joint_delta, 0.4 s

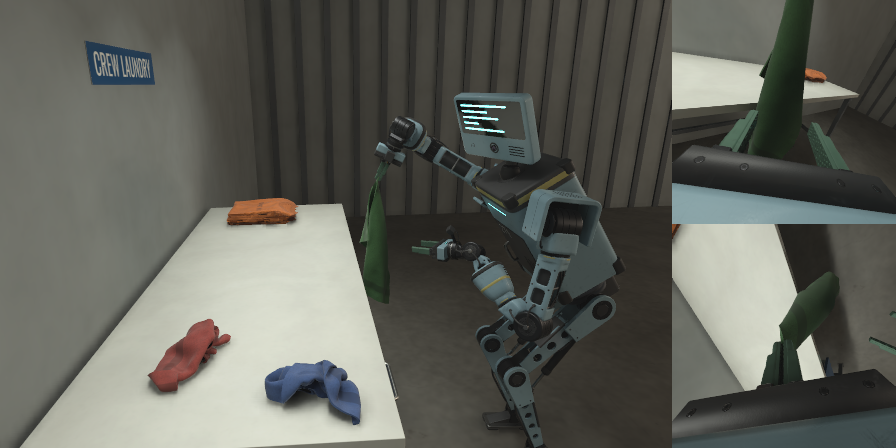R joints 152 31 -86 87 92 -100 154, 584 -173 1139, 43 -7 -90, -89 13 -43, 3. L joints 40 10 -51 133 -16 -49 24, 438 -62 887, 79 -61 -8, -61 -79 0, 70. Torso joints 327. Base. Camera 823 1559 1489, -4 -95 -29, -100 5 -2

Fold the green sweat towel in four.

R500500500500500500501497
